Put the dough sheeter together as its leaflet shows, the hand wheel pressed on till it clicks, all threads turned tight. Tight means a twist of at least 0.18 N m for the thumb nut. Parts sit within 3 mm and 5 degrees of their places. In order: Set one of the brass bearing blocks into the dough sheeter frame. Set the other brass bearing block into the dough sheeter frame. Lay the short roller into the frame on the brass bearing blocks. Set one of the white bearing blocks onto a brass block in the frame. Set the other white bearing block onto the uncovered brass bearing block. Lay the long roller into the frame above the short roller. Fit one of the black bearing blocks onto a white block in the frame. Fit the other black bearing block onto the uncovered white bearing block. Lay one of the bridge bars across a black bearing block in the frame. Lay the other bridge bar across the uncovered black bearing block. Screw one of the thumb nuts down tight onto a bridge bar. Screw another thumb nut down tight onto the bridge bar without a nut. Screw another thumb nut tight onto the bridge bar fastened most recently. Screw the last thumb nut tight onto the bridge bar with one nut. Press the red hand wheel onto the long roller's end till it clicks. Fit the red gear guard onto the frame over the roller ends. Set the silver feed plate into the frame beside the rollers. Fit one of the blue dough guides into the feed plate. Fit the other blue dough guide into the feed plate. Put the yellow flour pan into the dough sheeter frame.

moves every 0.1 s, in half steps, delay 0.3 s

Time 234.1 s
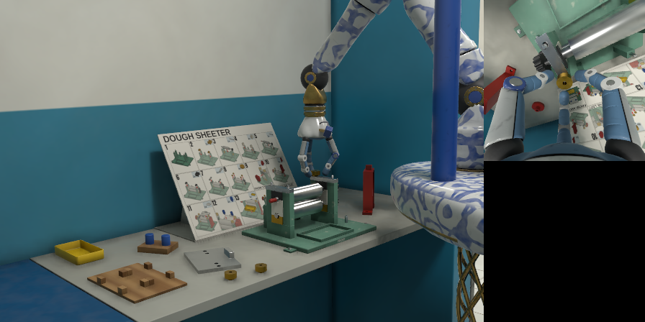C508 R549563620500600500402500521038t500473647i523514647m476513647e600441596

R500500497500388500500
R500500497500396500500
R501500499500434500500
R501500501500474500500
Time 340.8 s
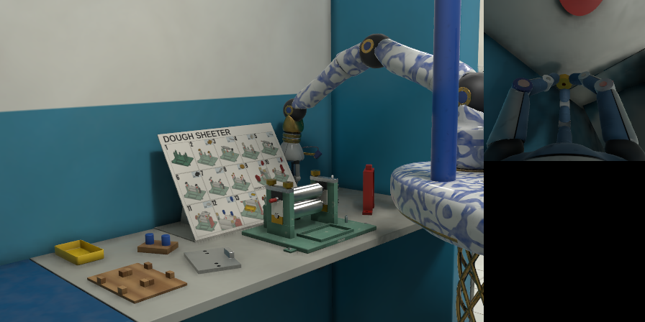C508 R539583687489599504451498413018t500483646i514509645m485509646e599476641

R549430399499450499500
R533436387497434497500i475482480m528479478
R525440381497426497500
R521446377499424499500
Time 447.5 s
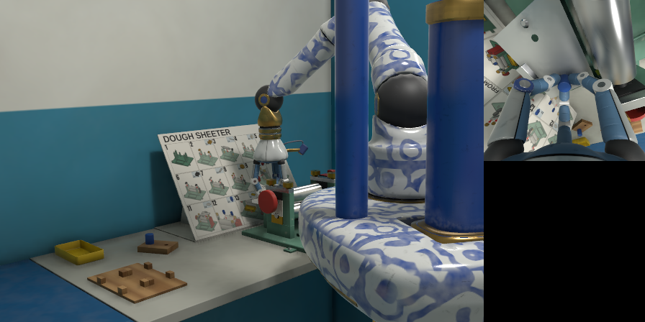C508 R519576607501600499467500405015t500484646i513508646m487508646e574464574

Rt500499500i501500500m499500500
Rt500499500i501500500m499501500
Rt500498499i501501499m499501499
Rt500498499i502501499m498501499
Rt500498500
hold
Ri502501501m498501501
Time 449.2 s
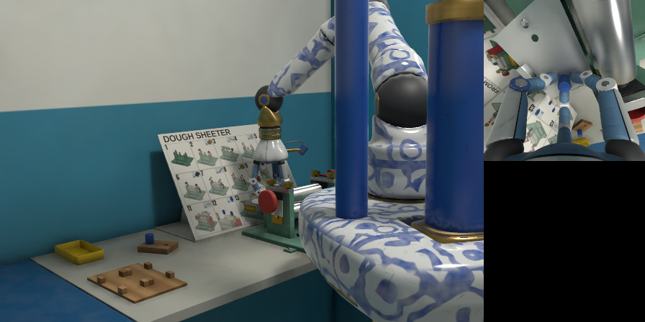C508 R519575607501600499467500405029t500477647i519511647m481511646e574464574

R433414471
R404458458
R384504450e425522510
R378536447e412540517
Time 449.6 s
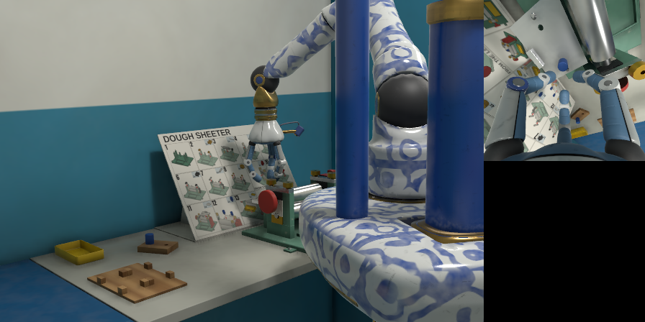C508 R510557603501600500467500405032t500476647i521512647m479512646e572456568

R375546447e405548513
R375550444
R377550445501498501500
R378548447
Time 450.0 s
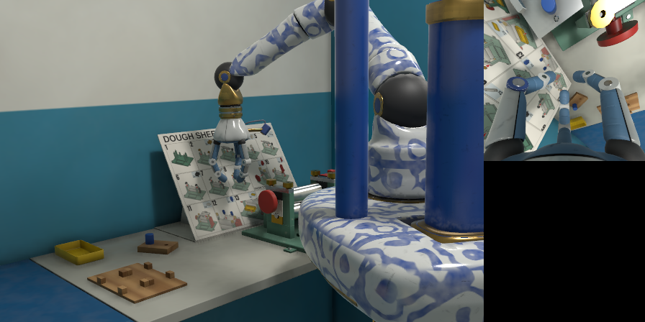C508 R488563593502600499467500405032t500476647i521512647m479512646e555463570

R380548448
R380548448
R385548451
R409546461
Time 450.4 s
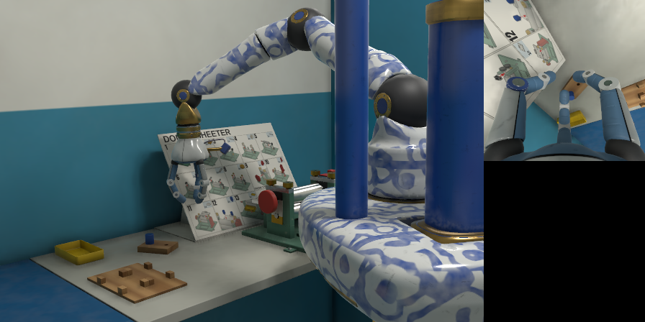C508 R462573582502600500468500405032t500476647i521512647m479512646e533476568

R442542476
R473526490
hold
hold
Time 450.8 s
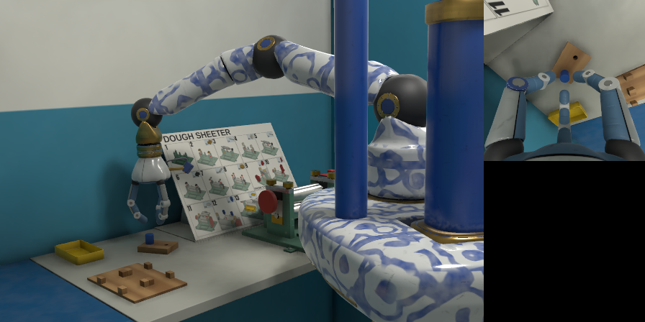C508 R443584574502600500468501405032t500476647i521512647m479512646e516490560

R501498501501500501500
hold
R500500500
hold
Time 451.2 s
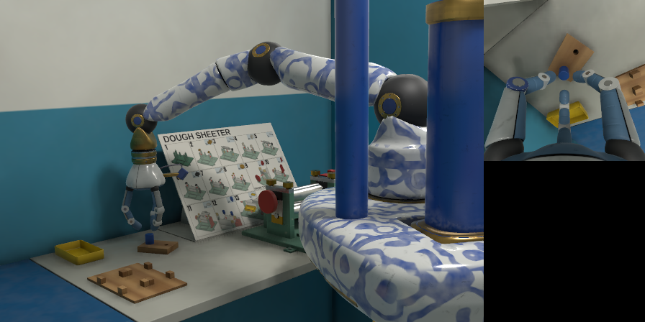C508 R442584574501600500468501405032t500476647i521512647m479512646e516491560

hold
R500518500
R500534500
R500540500
R500532500
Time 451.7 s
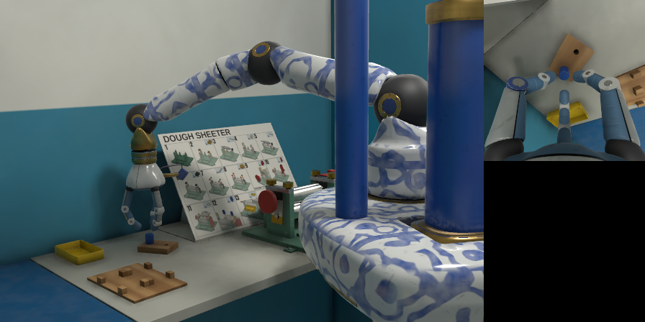C508 R442586574501600501468501405032t500476647i521512647m479512646e515492560

R500518500
hold
hold
hold
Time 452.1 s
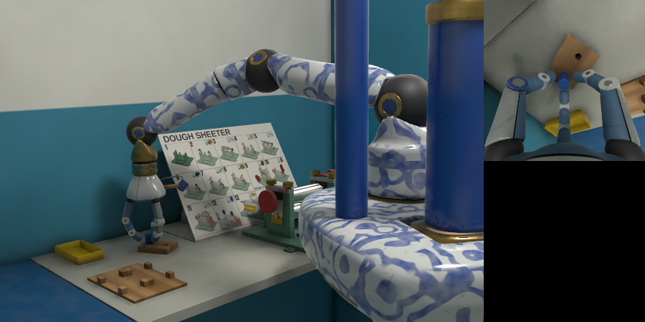C508 R442592574501600501468501405032t500476647i521512647m479512646e514496560

Rt500506500i495497500m504497500
Rt500510500i491495500m509495500
Rt500504498i494497498m505497498
Rt500501500i499499500m501500500
Rt500501500i498499500m501499500
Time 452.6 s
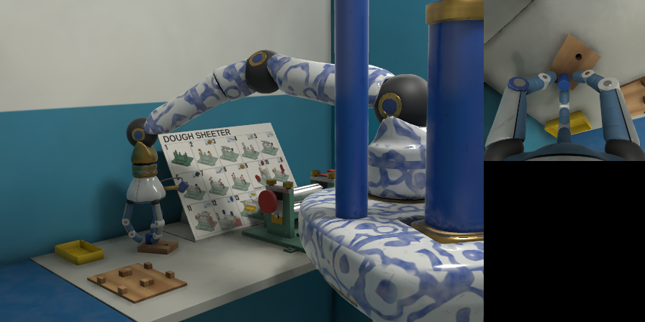C508 R442592574501600501468501405020t500483647i516509647m484509647e514496560

Rt500508498i491494496m509495497
Rt500514494i483490491m517490491
Rt500516492i480488488m520489488
Ri481489488
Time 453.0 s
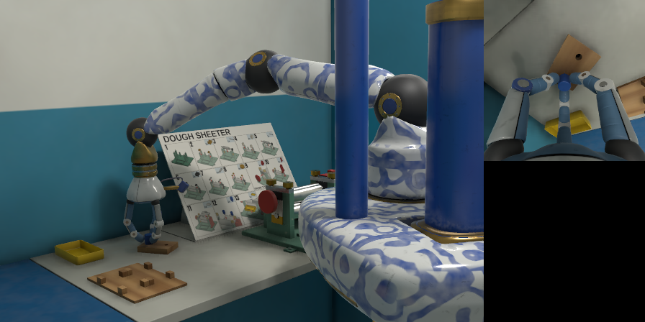C508 R442592574501600501468501405018t500483646i514508647m485509646e514495560

hold
hold
hold
hold
hold
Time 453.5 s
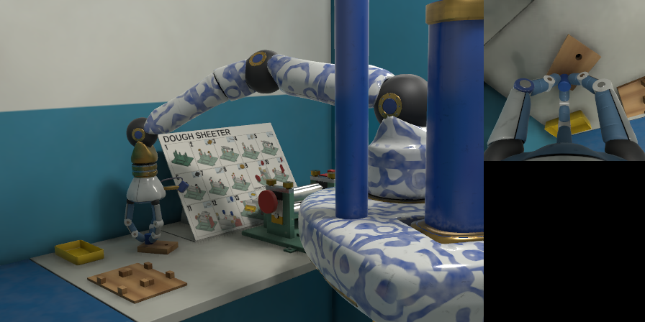C508 R442592574501600501468501405015t500485646i513507646m486508646e514495560

R501478501
R504440501e517466506
R527418513
R568422534
R603438552
R622456562
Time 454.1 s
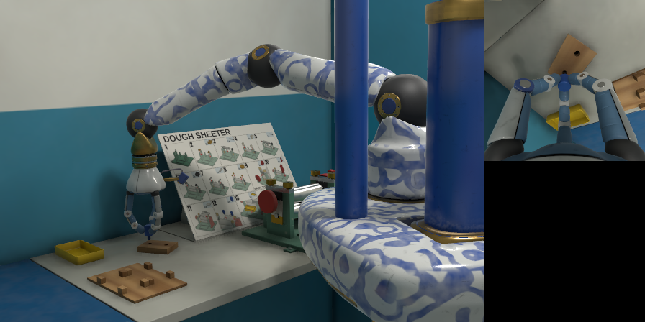C508 R444582575501600501468501405015t500485646i513507646m486508646e518489561

R629468563
R630472564
R632472566e606456521
R629472566e603464515
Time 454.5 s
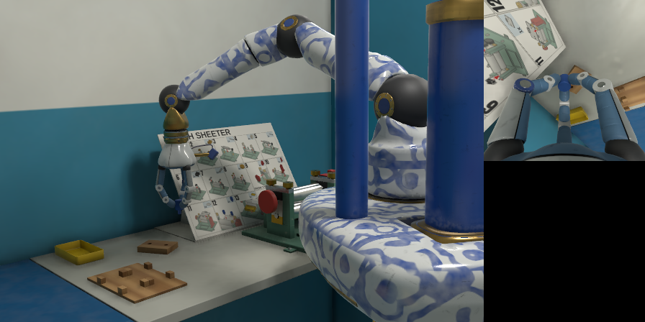C508 R470571588500600501468501405015t500485646i513507646m486508646e537473569

R629470566
R629470566
R629472563
R630472564
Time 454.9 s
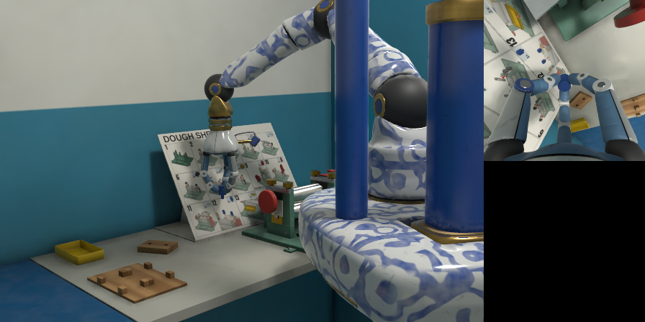C508 R494566600500600501468501405015t500485646i513507646m486508646e559464572

R626484563
R619504562
R594530548
R552554527
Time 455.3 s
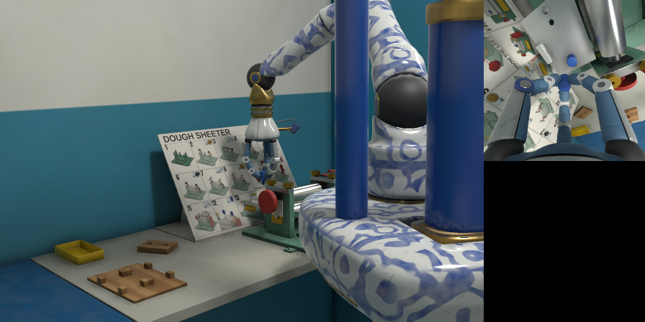C508 R520561612500600500468500405015t500485646i513507646m486508646e577459570

R517552508e507528521
R501528501i481491488m518489488
hold
R499500499
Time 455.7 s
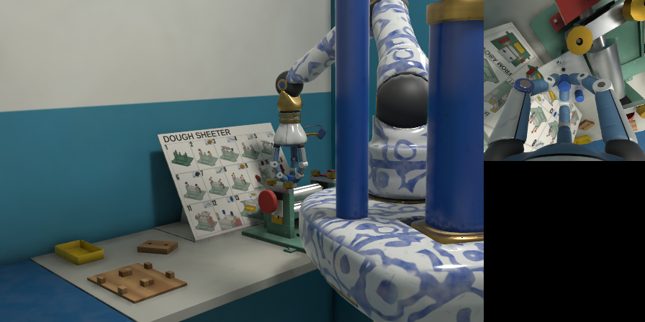C508 R533569619501600500468500405015t500485646i513507646m486508646e584464573

hold
hold
Rt500510495i487493493m513492493
hold
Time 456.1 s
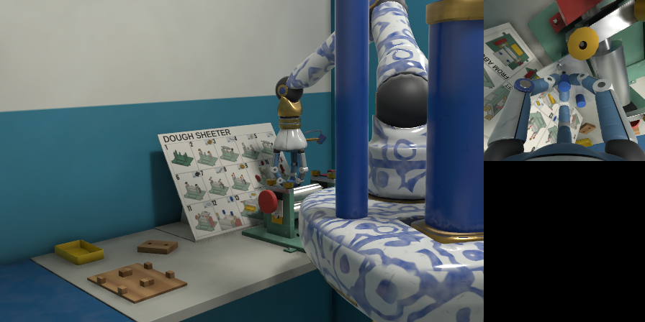C508 R533570619501600500468501405015t500485646i513508646m486508646e584464573

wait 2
R503500500
R504504501500500503500
R504506501499500504500
R501508501
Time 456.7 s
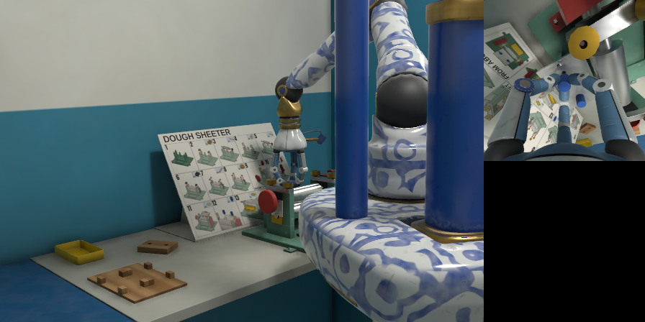C508 R533570619501600500468501405015t500484646i513508646m486508646e584464573

R500510500
R500510500
R500510500
R500508500
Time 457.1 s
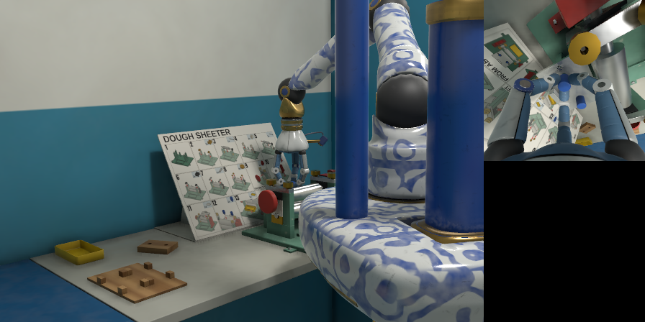C508 R534572619499600500468499405015t500484646i513508646m486508646e585466574

R500508500
R500510500
R500508500
hold
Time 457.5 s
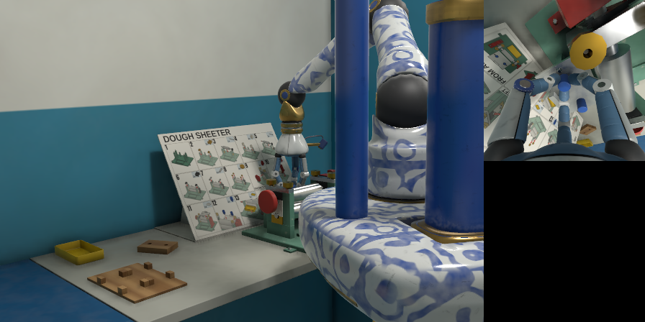C508 R534574619499600500468499405015t500484646i513508646m486508646e585467575

Rt500511495i487492493m515492492
Ri488493493m514493492
Rt500510495
Rt500505498i494496497m507496497
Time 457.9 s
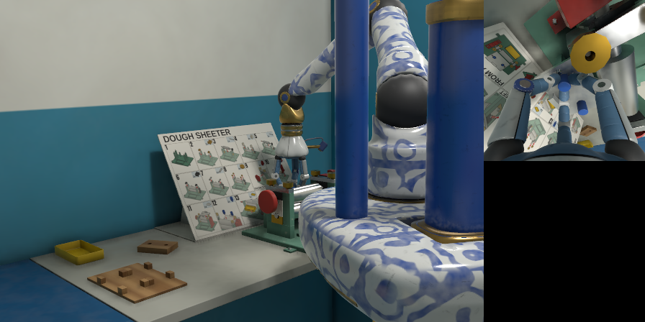C508 R534575619499600500468499405015t500484646i513508646m486508646e585467575

Rt500499500i499500500m500499500
Ri500501500m499500500
Rt500498500i501501500m499500500
Rt500498500i502501500m498501500
